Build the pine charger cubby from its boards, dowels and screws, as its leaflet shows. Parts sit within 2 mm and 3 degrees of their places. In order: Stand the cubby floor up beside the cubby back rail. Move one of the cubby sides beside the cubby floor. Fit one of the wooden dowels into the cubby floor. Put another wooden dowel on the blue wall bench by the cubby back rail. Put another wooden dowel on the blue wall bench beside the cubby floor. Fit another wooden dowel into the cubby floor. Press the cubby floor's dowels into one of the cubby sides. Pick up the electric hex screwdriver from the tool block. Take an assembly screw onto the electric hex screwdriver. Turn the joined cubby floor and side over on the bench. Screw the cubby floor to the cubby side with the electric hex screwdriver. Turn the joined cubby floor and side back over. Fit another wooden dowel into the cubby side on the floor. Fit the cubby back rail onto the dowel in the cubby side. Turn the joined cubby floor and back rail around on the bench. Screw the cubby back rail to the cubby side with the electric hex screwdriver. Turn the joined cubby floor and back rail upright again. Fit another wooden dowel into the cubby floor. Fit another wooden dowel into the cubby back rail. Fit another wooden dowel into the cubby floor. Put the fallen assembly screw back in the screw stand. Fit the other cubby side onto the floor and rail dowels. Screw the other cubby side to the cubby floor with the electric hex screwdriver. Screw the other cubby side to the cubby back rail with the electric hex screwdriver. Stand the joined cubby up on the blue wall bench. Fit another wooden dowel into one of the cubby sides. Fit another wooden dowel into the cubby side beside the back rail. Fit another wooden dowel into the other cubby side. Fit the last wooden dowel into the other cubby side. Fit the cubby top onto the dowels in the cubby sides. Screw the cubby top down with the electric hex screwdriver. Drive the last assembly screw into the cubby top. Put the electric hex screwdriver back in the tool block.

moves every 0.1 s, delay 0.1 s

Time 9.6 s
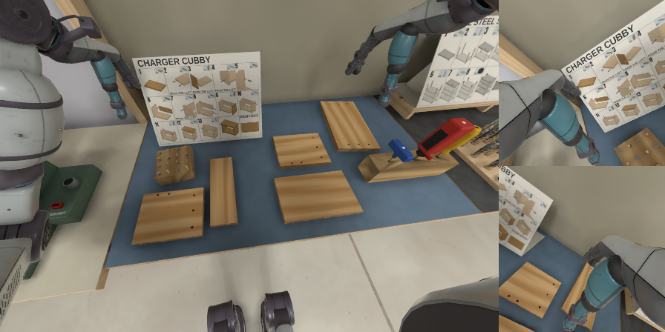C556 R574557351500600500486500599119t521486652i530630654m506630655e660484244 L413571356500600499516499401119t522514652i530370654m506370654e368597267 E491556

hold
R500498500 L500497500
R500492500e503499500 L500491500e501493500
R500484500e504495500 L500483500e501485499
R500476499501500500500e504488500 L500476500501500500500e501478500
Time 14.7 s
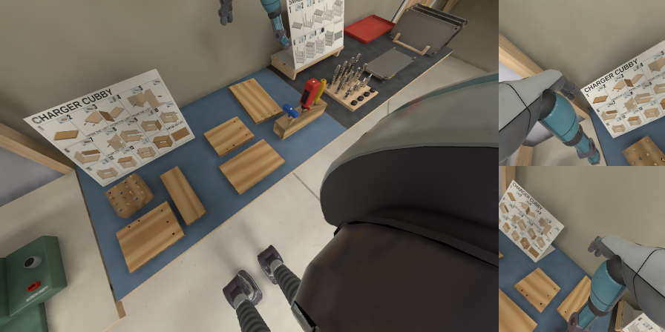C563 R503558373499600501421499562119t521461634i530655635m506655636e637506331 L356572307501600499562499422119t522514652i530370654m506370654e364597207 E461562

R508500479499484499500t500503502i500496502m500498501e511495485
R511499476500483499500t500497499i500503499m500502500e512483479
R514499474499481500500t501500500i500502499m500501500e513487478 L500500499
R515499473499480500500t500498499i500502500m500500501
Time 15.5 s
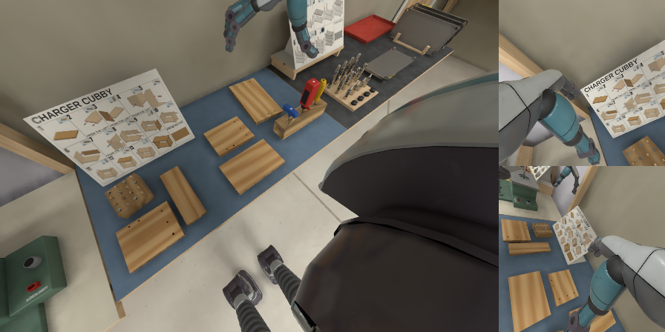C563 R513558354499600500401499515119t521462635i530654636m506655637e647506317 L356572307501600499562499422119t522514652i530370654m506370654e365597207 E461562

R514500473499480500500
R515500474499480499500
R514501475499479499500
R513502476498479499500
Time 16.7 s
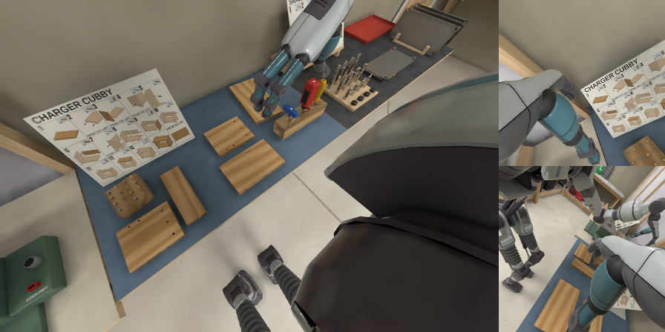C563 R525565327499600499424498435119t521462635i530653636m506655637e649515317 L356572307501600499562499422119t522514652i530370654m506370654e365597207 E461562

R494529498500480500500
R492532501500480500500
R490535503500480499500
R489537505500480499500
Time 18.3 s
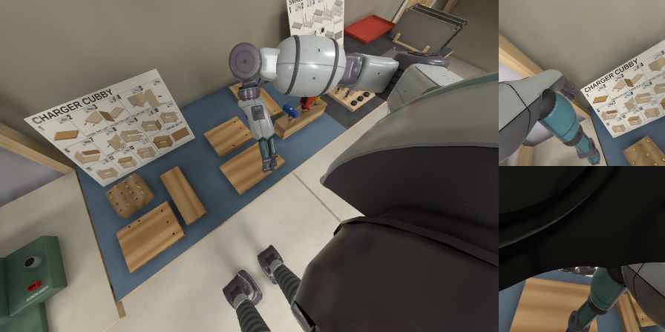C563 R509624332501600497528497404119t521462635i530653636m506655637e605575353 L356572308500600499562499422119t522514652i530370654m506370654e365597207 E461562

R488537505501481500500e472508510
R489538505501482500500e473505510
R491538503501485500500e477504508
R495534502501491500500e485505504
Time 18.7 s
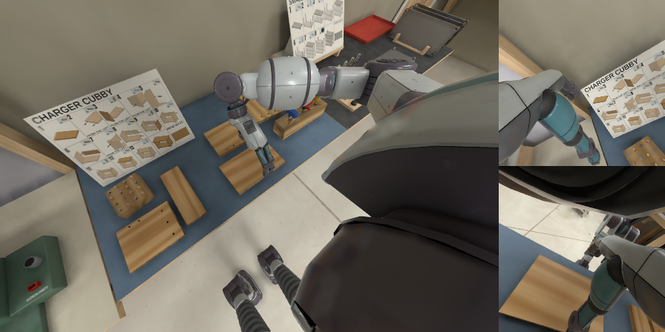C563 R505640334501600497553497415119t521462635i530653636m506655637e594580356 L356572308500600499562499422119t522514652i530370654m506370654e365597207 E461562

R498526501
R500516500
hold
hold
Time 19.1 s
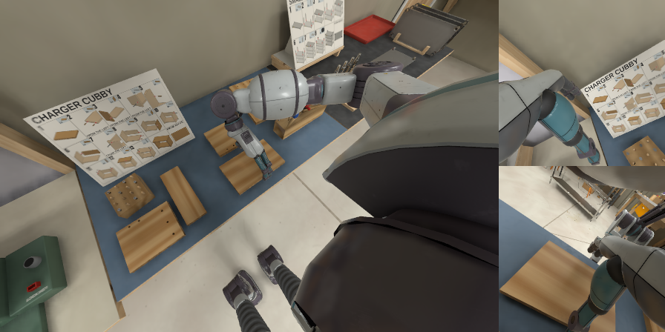C563 R503651334502600498559497420119t521462635i530653636m506655637e589582357 L356572307501600499562499422119t522514652i530370654m506370654e365597207 E461562

hold
R503507497
R506514495
R506517496
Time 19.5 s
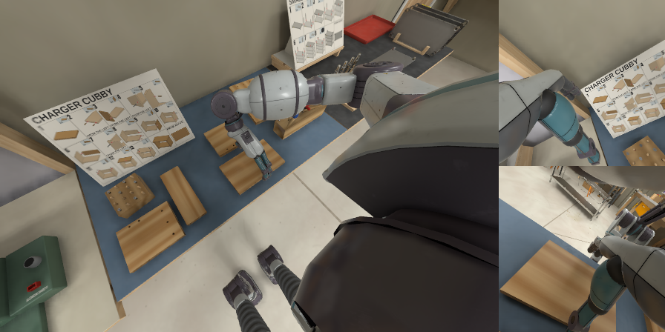C563 R504652334502600498559498419119t521462635i530653636m506655637e590582357 L356572308501600499562499422119t522514652i530370654m506370654e365597207 E461562

R503516499
R500515500
R499514500
R499508500
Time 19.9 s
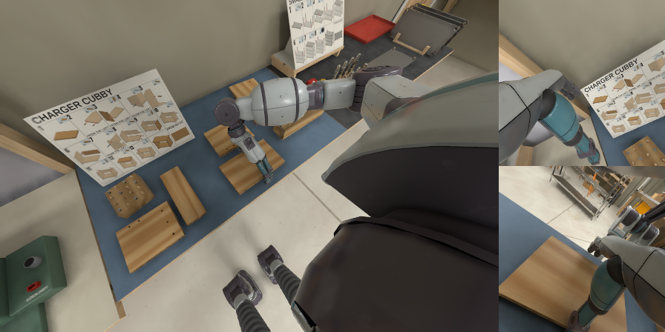C563 R505659333502600498559497420119t521462635i530653636m506655637e591585355 L356572307501600499562499422119t522514652i530370654m506370654e365597207 E461562

R500503500
Rt500500501
hold
R500500500500500500500t500498499i500499502m500498502
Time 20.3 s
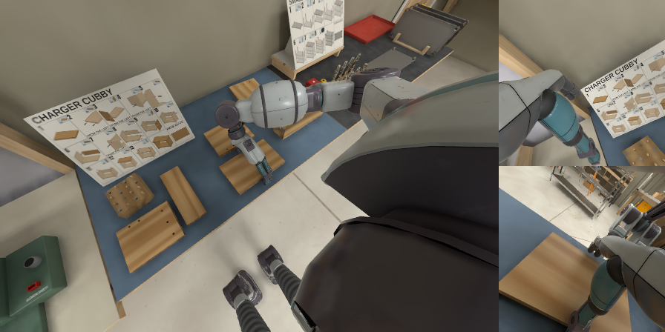C563 R505661333501600499559498420119t521462635i530653636m506655637e590585355 L356572308501600499562499422119t522514652i530370654m506370654e365597207 E461562

Ri500495504m500495504
R500499500i500492507m500492507
Ri500489508m500490508
Ri500489508m500489508
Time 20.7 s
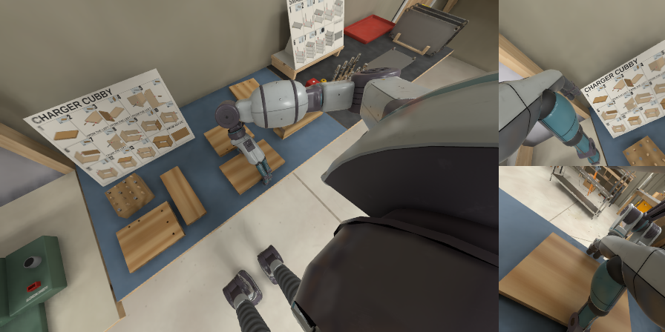C563 R505661333501600499559498419119t521460633i530648642m506649642e590585355 L356572307501600499562499422119t522514652i530370654m506370654e365597207 E461562

Rt500504503i500499501m500500499
Rt500511509i500496501m500498500
Rt500519513i500490502m500494500
Rt500519511i500488504
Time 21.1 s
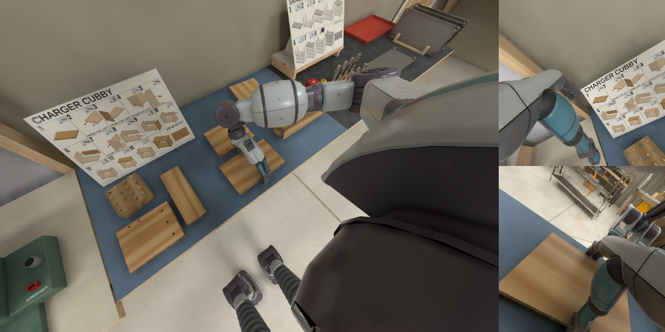C563 R505661333501600498559498419119t521466640i530641646m506644645e590585355 L356572307501600499562499422119t522514652i530370654m506370654e365597207 E461562

Rt500513506
Rt501514506i499488505m500494503
Rt501515505i499486505m500494503
Rt501517506i499483506m500492504
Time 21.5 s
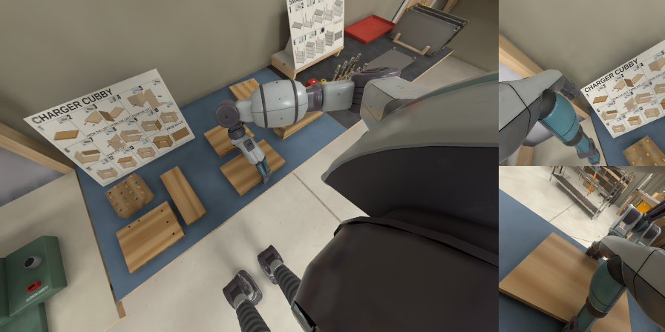C563 R505661333502600498559498420119t521472644i530640647m506640646e590585355 L356572308501600499562499422119t522514652i530370654m506370654e365597207 E461562

Rt500518506i499481507m500491504
hold
Rt500518506i499479507m500490503
hold
Rt500520506i499478506
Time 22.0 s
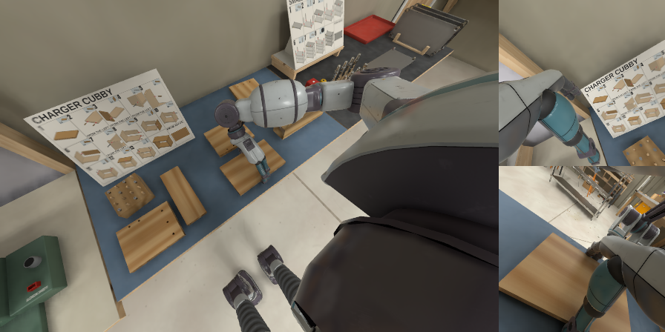C563 R505660333502600497559497420119t522474645i530640648m506640649e590585355 L356572308501600499562499422119t522514652i530370654m506370654e365597207 E461562

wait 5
Rt500518505i499477506m500490502
hold
hold
R500494500
R500487500
R500480500
R501479500i499476507
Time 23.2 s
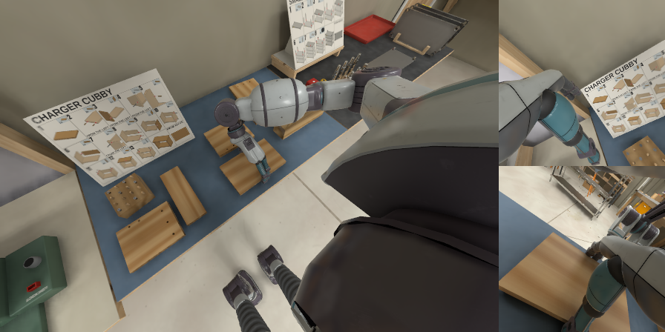C563 R505658333502600498559498420119t522474645i530640647m506639649e591584355 L356572307501600499562499422119t522514652i530370654m506370654e365597207 E461562

R501486500
R500494500
Rt498517505
hold
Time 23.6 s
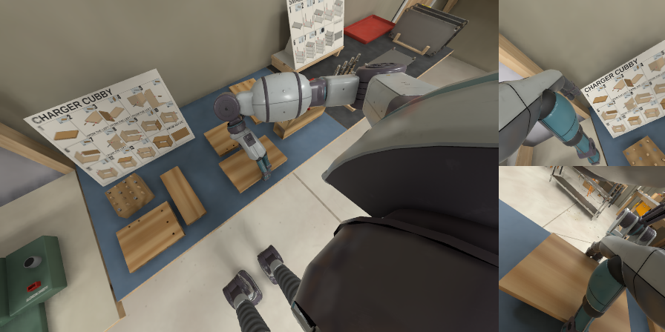C563 R505653333501600499559498419119t523474645i530640648m506639649e592582356 L356572308501600499562499422119t522514652i530370654m506370654e365597207 E461562

R499497501501500500500
R494486502504497502500
R489475503507493503500e491489508
R483475505510489505500t497516505i499475507e484481514
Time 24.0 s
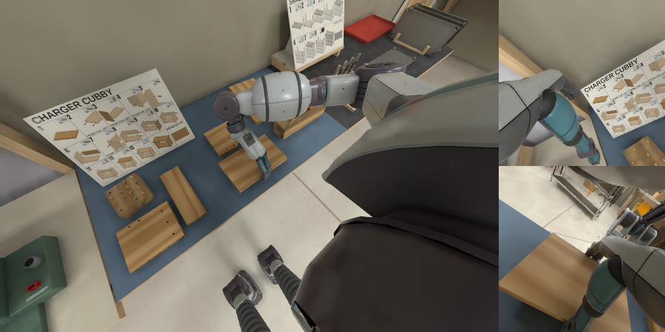C563 R504651333501600501560500420119t522474645i530640648m506639649e591582356 L356572307501600499562499422119t522514652i530370654m506370654e365597207 E461562

R479482506511487506500e480483514
R478486507512486506500e478481515
R479486507513486506500e479483512
R479486508513486506500e480484511
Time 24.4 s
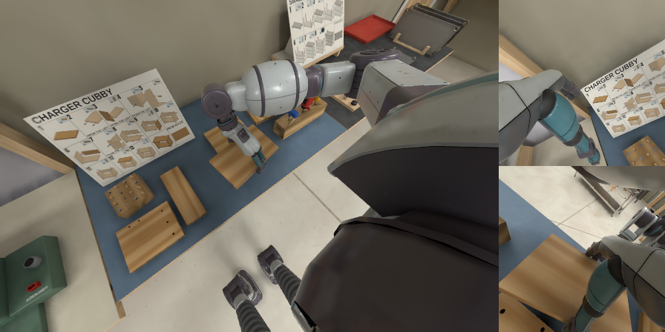C563 R496643336491599515573516433119t521474645i530639648m506639649e584575362 L356572307501600499562499422119t522514652i530370654m506370654e365597207 E461562

R479487507513486506500e480482511
R479487507513487506500t499515505m501491502e482484510
R478486507513487506500e484490507
R479487507513486506500e486495504
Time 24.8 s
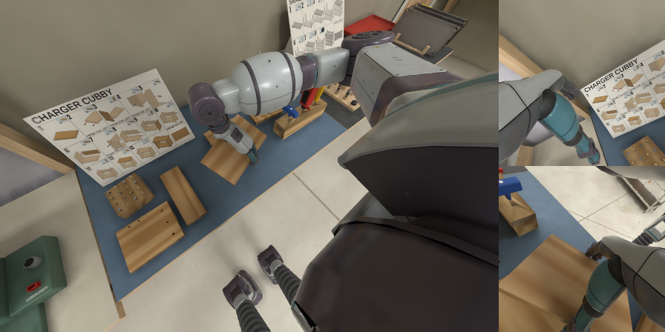C563 R487637341479593530582534454119t521474645i530639648m506639649e576568366 L356572307501600499562499422119t522514652i530370654m506370654e365597207 E461562

R479487508513486507500e488495504
R479487508513486507500t500514505
R480488508513486506500
R479487508513486506500
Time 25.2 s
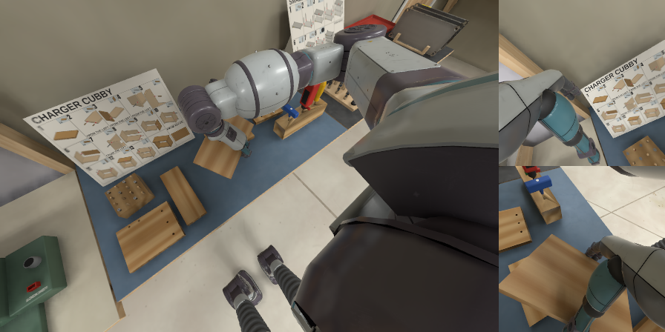C563 R477632344464584541585547478119t521473645i530639648m506639649e571566368 L356572307501600499562499422119t522514652i530370654m506370654e365597207 E461562

R479488508513487507500t500513504i499477506m500492501
R480489508513487507500i499478506
R481489507513486507500
R483491505513486506500t499512504
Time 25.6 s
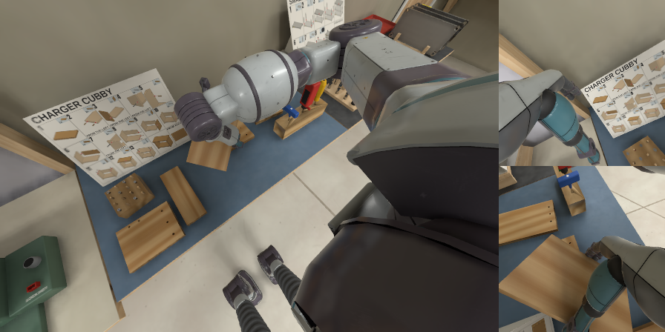C563 R468627348448572546582556505119t521473645i530639648m506639649e568564369 L356572307501600499562499422119t522514652i530370654m506370654e365596207 E461562

R484493503513486507500i499476507m500492502
R485495502512486507500
R487496501513487507500
R488497500513487507500
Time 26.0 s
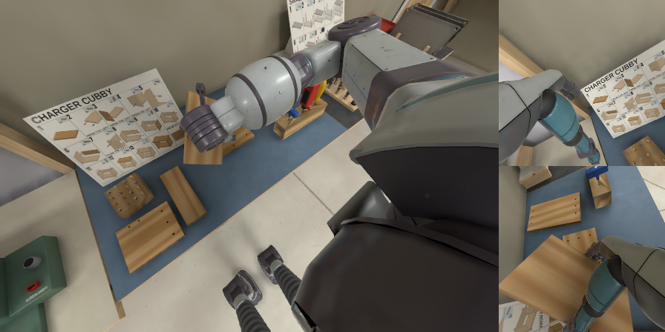C563 R460623350433558546574560531119t521473645i530639648m506639649e568563369 L356572307501600499562499422119t522514652i530370654m506370654e365597207 E461562

R488498499513486507500i499477506
R488499499513486507500
R489499498513486507500
R490500498512486506500t500511503i499478506m501493501
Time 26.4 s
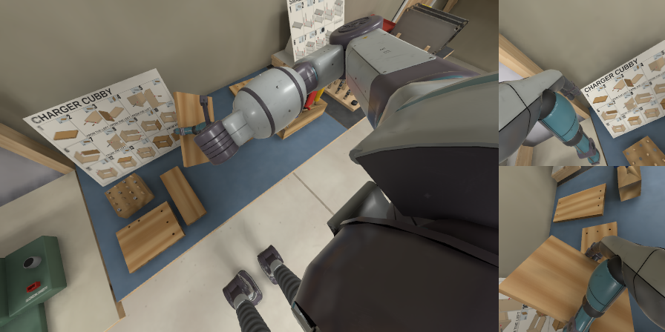C563 R454622350420544541560558556119t521473645i530639648m506639649e570564369 L356571307501600499562499422119t522514652i530370654m506370654e365597207 E461562

R490500498512486506500
R490501498513487507500
R490501498513486507500
R490502498513486507500t500511504i499475507m500491502
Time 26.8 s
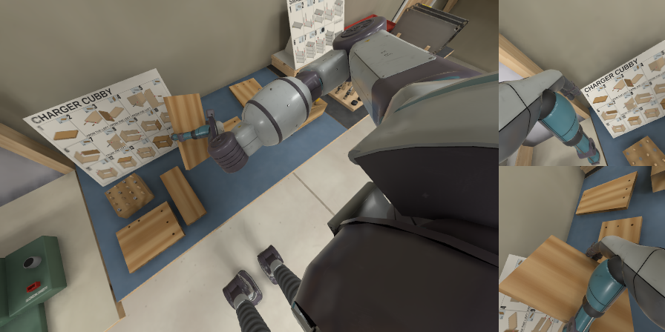C563 R449621349410530530542550576119t521474645i530640648m506639649e574565368 L356571307501600499562499422119t522514652i530370654m506370654e365597207 E461562

R491502497512486507500
R491502497512486507500
R490501498513486507500e508500498
R490501498513486507500e505500498
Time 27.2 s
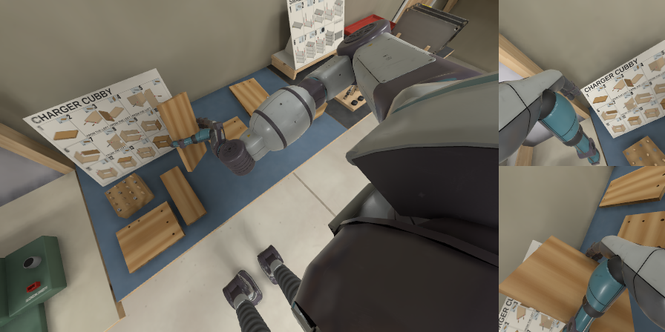C563 R444621347403517515521537590119t521473645i530639648m505639649e578566366 L356572307501600499562499422119t522514652i530370654m506370654e365597207 E461562

R490502497512486507500i500477506m501493501e505500498
R490502498512486506500
R490501498513486506500
R490501499513486507500e505506497
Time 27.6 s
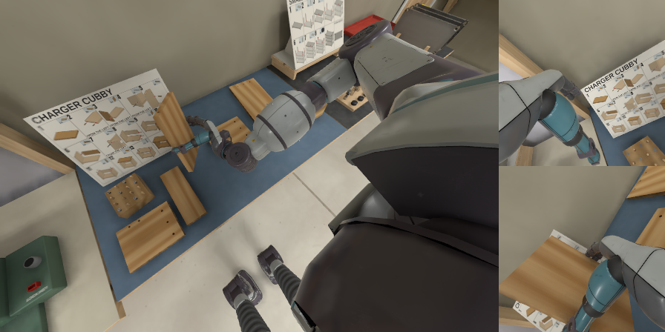C563 R439622345400507498499521598119t521473645i530639648m506639649e579566366 L356572308501600499562499422119t522514652i530370654m506370654e365597207 E461562

R490504498512487507500e503509497
R492511499509489505500
R494517500507492504500
R497514500
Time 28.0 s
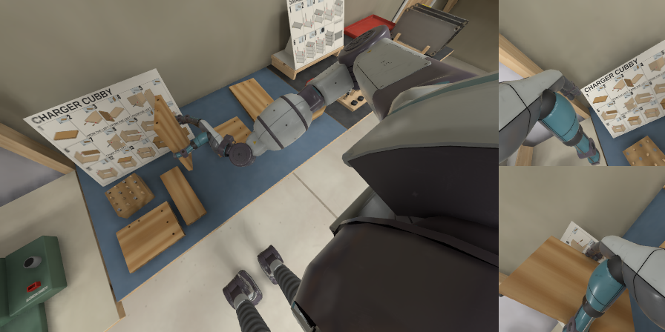C563 R435623343402501480480503598119t521473645i530639648m506639649e579569365 L356572307501600499562499422119t522514652i530370654m506370654e365597207 E461562

hold
hold
hold
R500507502499500503500
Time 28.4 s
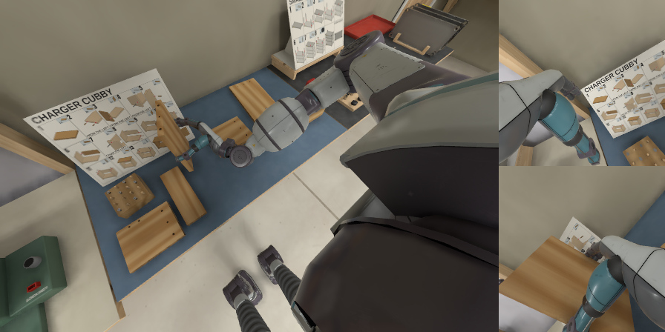C563 R434627343403500476476500597119t521473645i530639648m506639649e578571365 L356572307501600499562499422119t522514652i530370654m506370654e365597207 E461562

R500513503497500506500
R500515503
R500509502
R500504500
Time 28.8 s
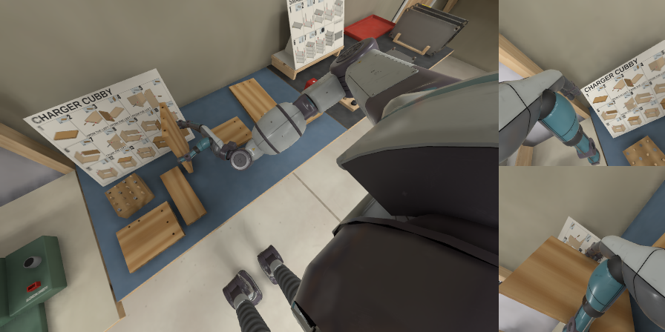C563 R434631344403494476476501597119t521473645i530639648m506639649e577575364 L356572307501600499562499422119t522514652i530370654m506370654e365597207 E461562

hold
hold
R500500500
R500501500500500501500t504509503i499483505m500494501
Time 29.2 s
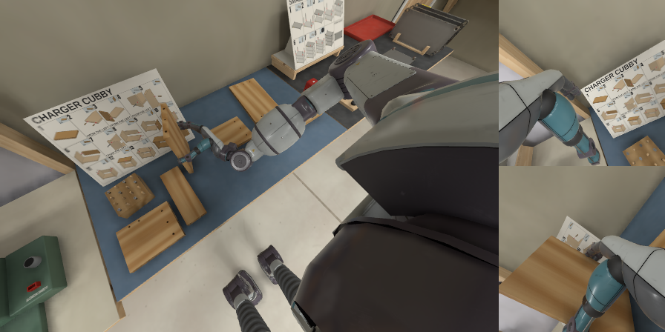C563 R434632344403494477477501597119t521473645i530639648m506639649e576576364 L356572307501600499562499422119t522514652i530370654m506370654e365597207 E461562

Rt499503501i500494502m500498500
Rt499500500i500501500m500501500
Rt498499500m500501500
Rt498498499i500499500m500500499
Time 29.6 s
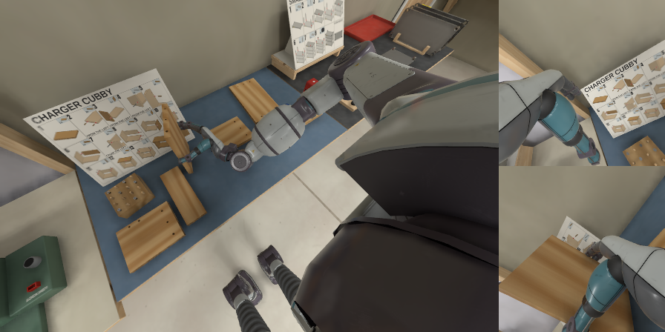C563 R434632344403493477476501597119t521473645i530641647m506640648e576576364 L356572307501600499562499422119t522514652i530370654m506370654e365597207 E461562

Ri500499500m500500499
Rt504496497i500501498m501502497
Rt504493495i500507493m501507494
Rt499490491i500512489m500511491
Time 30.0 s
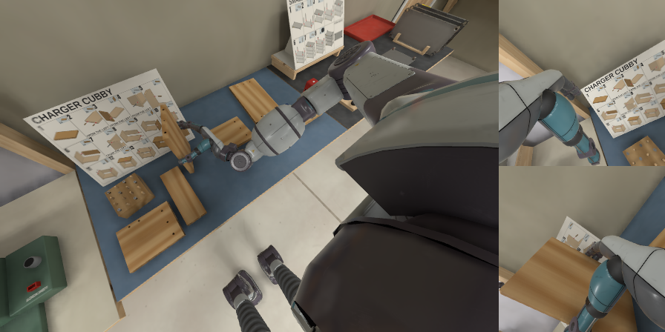C563 R434632344403493477476501597119t520470643i530642646m506642647e576576364 L356572307501600499562499422119t522514652i530370654m506370654e365597207 E461562

Rt499492491i500513489m500512491
Rt499493492i500511490m500512490
Rt501495495i500507494m500509493
Ri500504496m500505495
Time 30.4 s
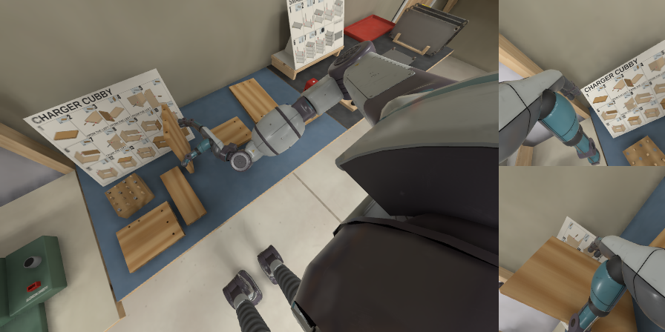C563 R434632344403494477477501597119t521459633i530656634m506655636e576576364 L356572307501600499562499422119t522514652i530370654m506370654e365597207 E461562

hold
hold
hold
hold
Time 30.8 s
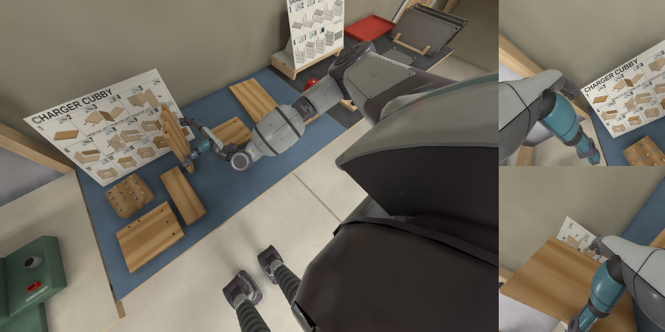C563 R434632344403494477477501597119t521456630i530660630m506660631e576576364 L356572307501600499562499422119t522514652i530370654m506370654e365597207 E461562

hold
hold
hold
hold
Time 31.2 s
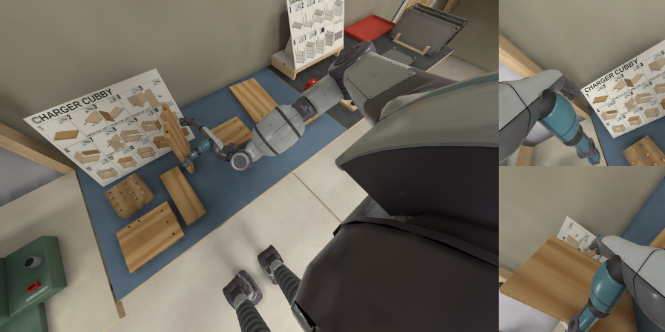C563 R434632344403494477476501597119t521456630i530660630m506660631e576576364 L356572307501600499562499422119t522514652i530370654m506370654e365597207 E461562

hold
hold
hold
hold
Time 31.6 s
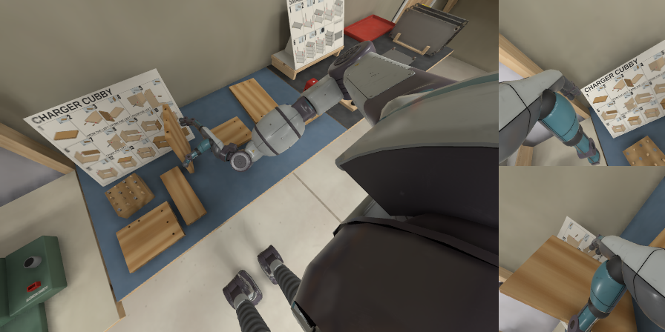C563 R434632344403494477476501597119t521456630i530660630m506660631e576576364 L356572307501600499562499422119t522514652i530370654m506370654e365597207 E461562

R514500503t500502501i500498502m500498502e511494499
R528501507t500506505i500495506m500495506e523489498
R536502509t500508509i500491509m500491509e530488496
R534502507t500511510i500489510m500489510e527490495
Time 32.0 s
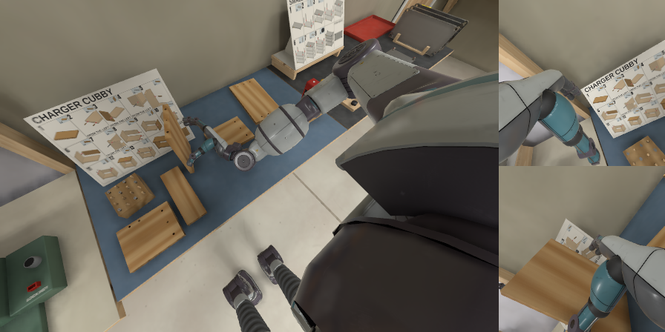C563 R440633345403494477477501597119t521458631i530658632m506658633e581574363 L356572308501600499562499422119t522514652i530370654m506370654e365597207 E461562

R521501505t501506506i500497502m500498501e518494496
R508501503t500507504i500494503m500497501
R500501500t500498499i500497502m500498502
Rt500501500m500496504
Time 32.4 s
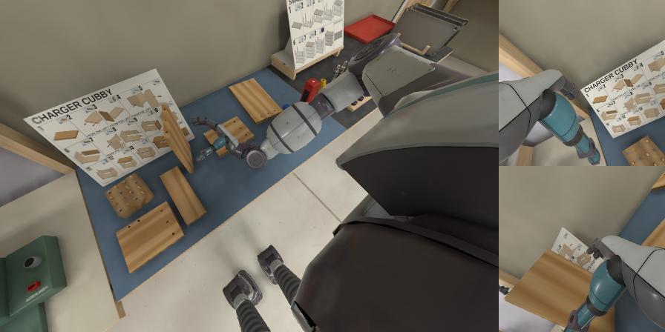C563 R449633347403494477477501597119t522467641i530650640m506651640e588571362 L356572307501600499562499422119t522514652i530370654m506370654e364597207 E461562

hold
Rt500502501i500501500m500499500
Rt500505503i500495502m500497501
Rt500513506i500489504m500494501
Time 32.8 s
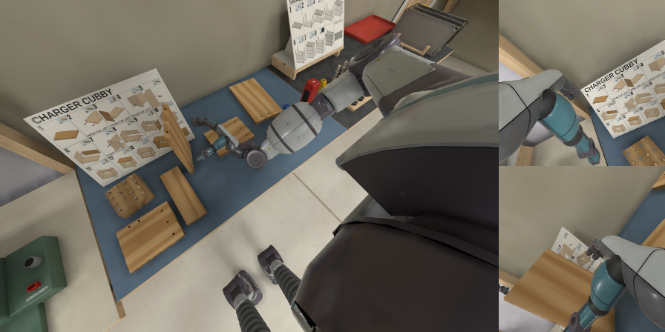C563 R449633347403494477476501597119t522468641i530647642m506647643e588571362 L356572307501600499562499422119t522514652i530370654m506370654e365597207 E461562

R503493496t500498498i500500501m500500501
R510479488t500497498i500503499m500501500
R517466480t500493497i500507498m500503500
R520461477e527481494
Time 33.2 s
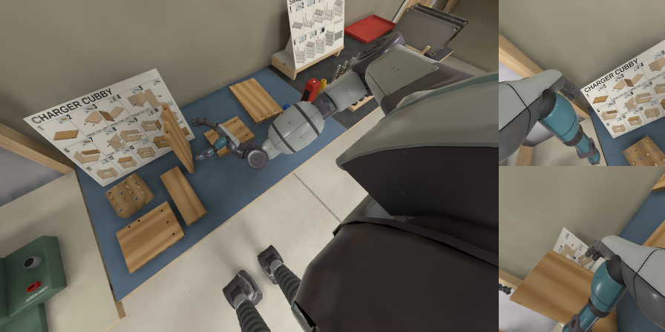C563 R451629345403494477477501597119t521472643i530644644m506645644e591570361 L356572307501600499562499422119t522514652i530370654m506370654e365597207 E461562

R519461477e526481494
R518461478e527482492
R518462477e528483490
R519461478e528483489
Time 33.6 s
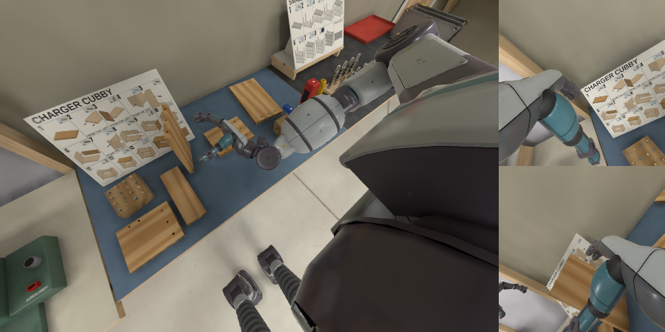C563 R458614335403494477477501597119t521469642i530647643m506646644e602562358 L356572307501600499562499422119t522514652i530370654m506370654e365597207 E461562

R519461477e527484488
R519462477e528484487
R515469483
R508484492500499501500
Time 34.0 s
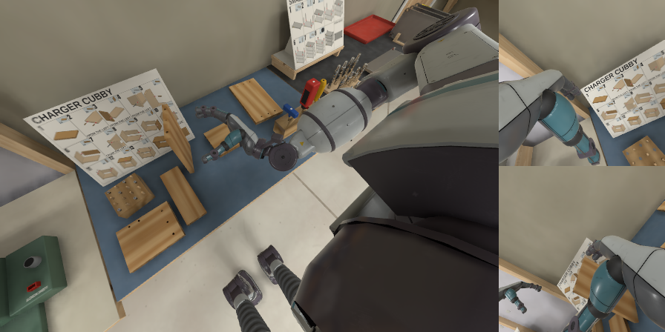C563 R465597326403494477477501597119t522469642i530647643m506646644e614556353 L356572308501600499562499422119t522514652i530370654m506370654e365597207 E461562

hold
R499500501
hold
hold
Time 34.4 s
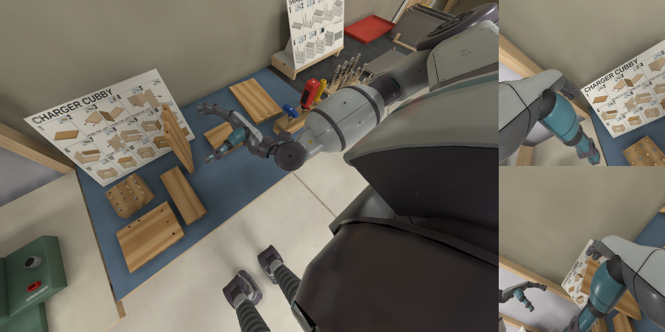C563 R467593324403493477476501597119t522469642i530647643m506646644e617554351 L356572308501600499562499422119t522514652i530370654m506370654e365597207 E461562

hold
R499500499
R496499497499498500500
R493497494499496501500
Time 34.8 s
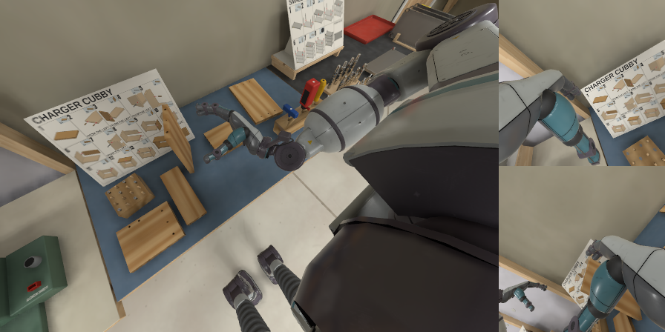C563 R467593324403493476476501597119t522469642i530647643m506646644e617554352 L356572308501600499562499422119t522514652i530370654m506370654e365597207 E461562

R489495491499494502500
R485494487499492502500
R482493483498489502500
R479491479498487501500e481498512
